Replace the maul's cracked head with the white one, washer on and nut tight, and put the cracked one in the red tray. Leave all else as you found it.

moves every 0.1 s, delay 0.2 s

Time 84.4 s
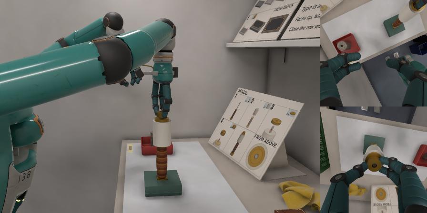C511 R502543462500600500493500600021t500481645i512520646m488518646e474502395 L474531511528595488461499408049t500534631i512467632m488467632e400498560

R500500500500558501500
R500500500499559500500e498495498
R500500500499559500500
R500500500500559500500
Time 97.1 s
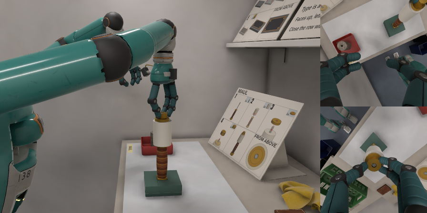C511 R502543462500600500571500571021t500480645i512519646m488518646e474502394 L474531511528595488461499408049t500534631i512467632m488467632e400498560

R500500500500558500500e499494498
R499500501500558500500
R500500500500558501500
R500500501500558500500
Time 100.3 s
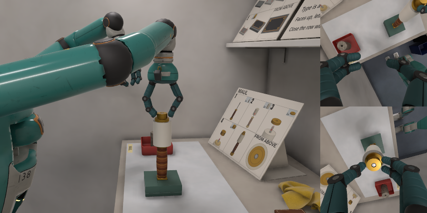C511 R502543462500600500400500500033t500474646i512525647m488525647e474504395 L474531511527595488461499408049t500534631i512467632m488467632e400498560

hold
R500501500t500504500i500496500m500496500
Rt500506500i500495500m500494500
R500501500i500495500
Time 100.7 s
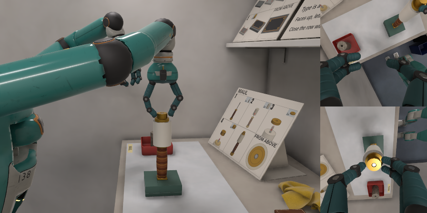C511 R502543462500600500400500495032t500475646i512524647m488524647e475504395 L474531511527595488461499408049t500534631i512467632m488467632e400498560

Rt500506500i500495500m500494500
Rt500500499i500499500m500494500
Rt500505498i500497499m500496499
Rt500513495i500490497m500491497
Rt500521492i500485495m500487494
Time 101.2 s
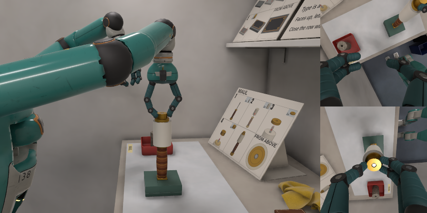C511 R502543462500600500400500495025t500478646i512521647m488519648e475504395 L474531511528595488461499408049t500534631i512467632m488467632e400498560

R500500500500503500500t500517494i500488496m500489496
R500500500500522500500i500488496m500489496
R500500500500542500500
R500500499500551501500e500497499
R500500499500553501500
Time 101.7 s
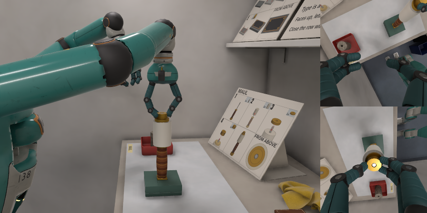C511 R502543462500600500402500517021t500480645i512520647m488517647e475505395 L474531511527595488461499408049t500534631i512467632m488467632e400498560

R500500500500554500500
R500500500500554500500
R500500500500554500500t500517494i500487496m500489496e500497500
R499500500499553500500t500518493i500486495m500488495
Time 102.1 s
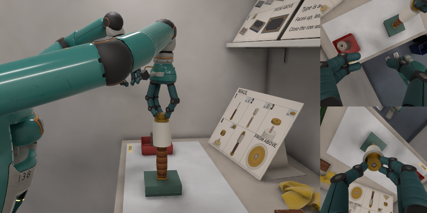C511 R502543462500600500444500583021t500480645i512520647m488517647e475504395 L474531511527595488461499408049t500534631i512467632m488467632e400498560

R499500500499554500500
R499500500500553500500t500519492i500485494m500487495e500497498
R500500500500553500500t500520492i500484494
R500500499500554501500t500521491m500486495
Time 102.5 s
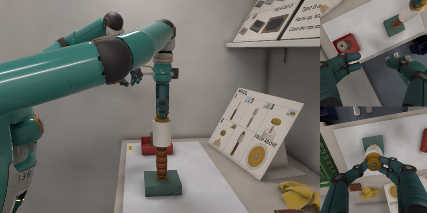C511 R502544462500600500521500598021t500480645i512520647m488517646e474503394 L474531511527595488461499408049t500534631i512467632m488467632e400498560

R499500500500553500500e499495497
R499500500500554500500t500522491i500483494
R499500500500554500500
R500500500499553501500
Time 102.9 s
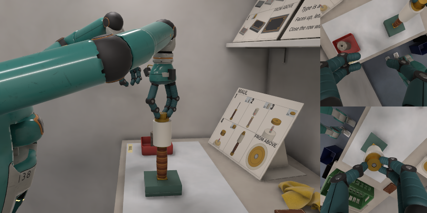C511 R502544462500600500579500561021t500480645i512520646m488517646e474502394 L474531511527595488461499408049t500534631i512467632m488467632e400498560

R500500500499554501500
R500500500500550500500e499494498
R500500500500531500500
R500500500500511500500
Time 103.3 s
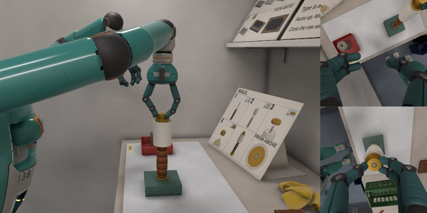C511 R501544462499600500597501476021t500480645i512520646m488517646e474500394 L474531511527595488461499408049t500534631i512467632m488467632e400498560

hold
hold
Rt500516494i500487496m500489496
R500499500t500506498i500495499m500496499
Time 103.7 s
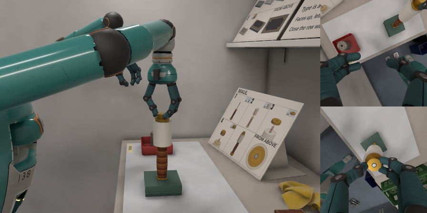C511 R501544462500600500591500459021t500480645i512520646m488517646e474500393 L474531511527595488461499408049t500534631i512467632m488467632e400498560

Rt500499500i500501500m500501500
Rt500498500i500502500m500502500
R500499501t500497500i500503500m500503500
R500497501t500497500i500504500m500504500
R500489500t500488500i500511500m500515500
R500480498500498499500m500515500
R499473491501494495500m500510500
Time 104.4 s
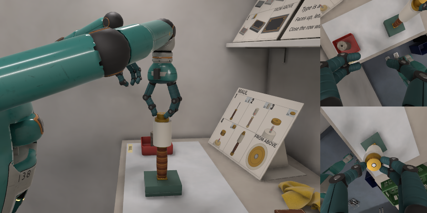C511 R501542462500600501591500459030t500476646i512524647m488522647e473498394 L474531511527595488461499408049t500534631i512467632m488467632e400498560

R498470480502490492500t500497500
R497473466503488491500
R496480456503488491500
R496482451503488491500
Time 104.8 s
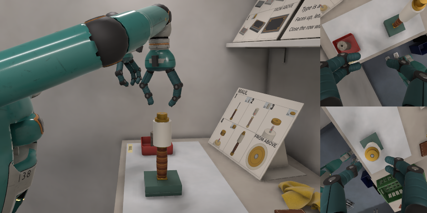C511 R501530456508600503595493469050t500466646i512533647m488533647e474492382 L474531511528595487461499408049t500534631i512467632m488467632e400498560

R496482451503488491500e498492441
R496483452502488491500e493494443
R495483453502488492500e490498445
R496487462502490494500e490500458
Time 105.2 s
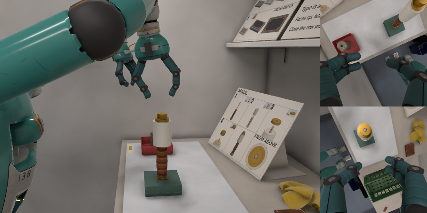C511 R499522435522597511597480486050t500466646i512533647m488533647e474489356 L474531511527595487461499408049t500534631i512467632m488467632e400498560

R498491473501493495500
R499495487
R500497496500499500500
hold
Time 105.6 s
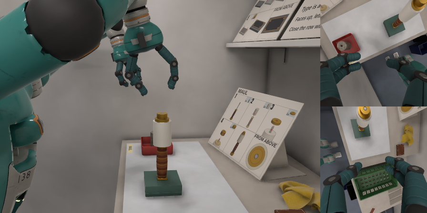C511 R498518421529594516596471497050t500466646i512533647m488533647e470490343 L474531511527595488461499408049t500534631i512467632m488467632e400498560

R500500500500500500500
R500500500
hold
hold
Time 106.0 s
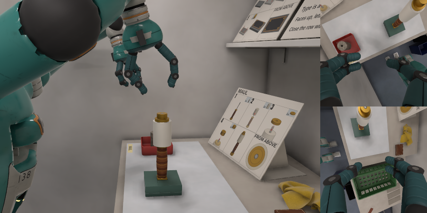C511 R498517420529594517596471498050t500466646i512533647m488533647e470489341 L474531511527595488461499408049t500534631i512467632m488467632e400498560

hold
hold
hold
hold
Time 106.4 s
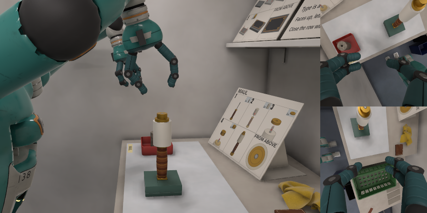C511 R498517420529594517596471498050t500466646i512533647m488533647e470489342 L474531511527595488461499408049t500534631i512467632m488467632e400498560

hold
hold
hold
hold
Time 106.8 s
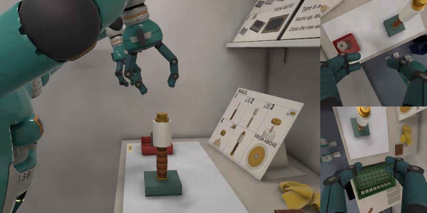C511 R498517420529594517596471498050t500466646i512533647m488533647e470489342 L474531511527595488461499408049t500534631i512467632m488467632e400498560

done
